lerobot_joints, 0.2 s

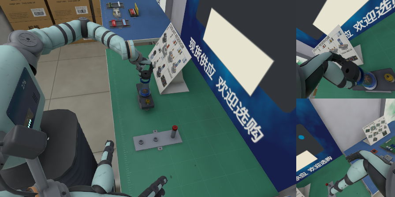R joints -3 93 54 129 -108 90 -89, 363 -304 528, 44 75 -48, 71 -63 -33, 81, tips 13 -10 103, 18 89 104, 3 90 105. L joints 58 65 -56 112 78 -108 122, 509 281 211, 0 1 -100, -87 -50 0, 48, tips 14 -8 105, 20 -69 105, 5 -68 105. Torso joints 312. Base. Camera 352 -412 801, 17 65 -74, 98 -22 3
{"right_j1.pos": -3.4, "right_j2.pos": 92.7, "right_j3.pos": 54.3, "right_j4.pos": 128.8, "right_j5.pos": -108.4, "right_j6.pos": 90.5, "right_j7.pos": -89.4, "right_grip.pos": 100, "right_thumb_x.pos": 12.6, "right_thumb_y.pos": -10.3, "right_thumb_z.pos": 103.3, "right_index_x.pos": 17.8, "right_index_y.pos": 89.0, "right_index_z.pos": 104.3, "right_middle_x.pos": 3.4, "right_middle_y.pos": 89.6, "right_middle_z.pos": 105.3, "left_j1.pos": 58.4, "left_j2.pos": 65.3, "left_j3.pos": -55.5, "left_j4.pos": 112.2, "left_j5.pos": 78.0, "left_j6.pos": -107.6, "left_j7.pos": 121.5, "left_grip.pos": 60, "left_thumb_x.pos": 13.6, "left_thumb_y.pos": -8.2, "left_thumb_z.pos": 104.5, "left_index_x.pos": 19.8, "left_index_y.pos": -69.2, "left_index_z.pos": 105.4, "left_middle_x.pos": 5.5, "left_middle_y.pos": -68.5, "left_middle_z.pos": 105.0, "t1.pos": 311.8, "forward.pos": 0.0, "left.pos": 0.0, "turn_left.pos": 0.0}

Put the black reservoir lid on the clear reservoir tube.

{"right_j1.pos": -3.4, "right_j2.pos": 92.7, "right_j3.pos": 54.3, "right_j4.pos": 128.8, "right_j5.pos": -108.4, "right_j6.pos": 90.5, "right_j7.pos": -89.4, "right_grip.pos": 100, "right_thumb_x.pos": 12.6, "right_thumb_y.pos": -10.3, "right_thumb_z.pos": 103.3, "right_index_x.pos": 17.8, "right_index_y.pos": 89.0, "right_index_z.pos": 104.3, "right_middle_x.pos": 3.4, "right_middle_y.pos": 89.6, "right_middle_z.pos": 105.3, "left_j1.pos": 57.9, "left_j2.pos": 65.4, "left_j3.pos": -55.7, "left_j4.pos": 112.5, "left_j5.pos": 77.5, "left_j6.pos": -107.3, "left_j7.pos": 121.7, "left_grip.pos": 41, "left_thumb_x.pos": 14.4, "left_thumb_y.pos": -21.4, "left_thumb_z.pos": 103.5, "left_index_x.pos": 19.3, "left_index_y.pos": -62.4, "left_index_z.pos": 104.6, "left_middle_x.pos": 5.4, "left_middle_y.pos": -63.3, "left_middle_z.pos": 104.0, "t1.pos": 311.8, "forward.pos": 0.0, "left.pos": 0.0, "turn_left.pos": 0.0}
